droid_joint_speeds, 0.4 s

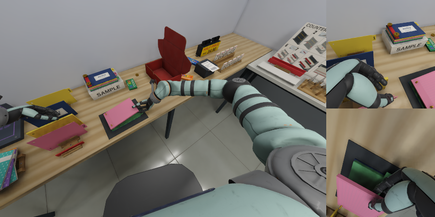R joints 71 42 -80 84 -70 45 -72, 498 26 58, -4 100 -7, -7 -7 -99, 7, tips 13 28 106, 20 47 106, 4 49 105. L joints 17 95 -14 120 108 -56 92, 443 313 176, -4 -69 -72, -83 -37 41, 18, tips 13 -24 105, 17 -54 105, 3 -55 105. Torso joints 234. Base. Camera 139 -19 548, 54 -17 -82, -25 -97 4

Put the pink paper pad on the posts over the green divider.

[0.56, -0.04, -0.61, 0.11, -0.16, -0.19, 0.58, 0.75, 0.000, -0.006, -0.003, -0.007, 0.030, -0.006, 0.000, 0.009, 0.000, -1.59, -0.07, 1.34, 0.16, -0.62, 0.58, -0.38, 0.79, 0.000, -0.004, 0.000, 0.000, 0.000, 0.000, 0.000, 0.000, 0.000, -0.003, 0.000, 0.000, 0.000]
